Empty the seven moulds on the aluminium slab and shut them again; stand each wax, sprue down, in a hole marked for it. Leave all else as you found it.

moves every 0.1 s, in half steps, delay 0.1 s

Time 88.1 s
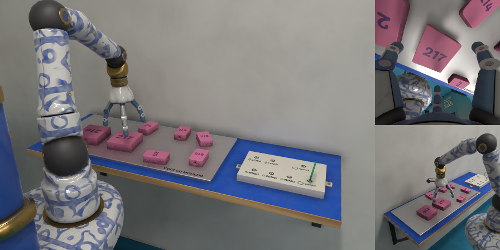C523 R443622539505600498595495468142t500420647i569540647m431539647e414523473

hold
hold
R499528498
R497554497500498500500
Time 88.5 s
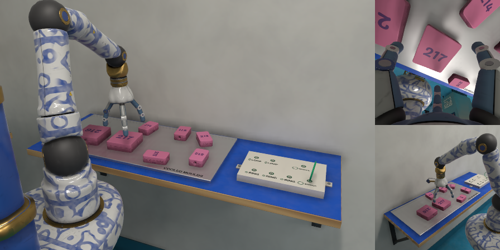C523 R443622539505600498595495468142t500420647i569540647m431539647e414523473

R497556497
R499542498
R501528497
R502516499
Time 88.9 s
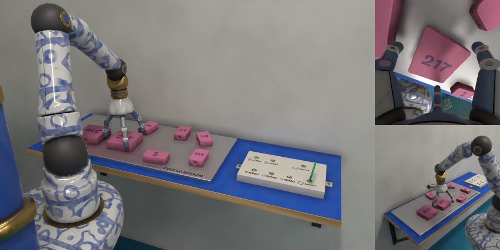C523 R443634539505600498595495469142t500420647i569540647m431539647e412526478

R500508500
hold
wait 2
Rt500506500i496497500m505498500
Rt500511500i491494500m510495500
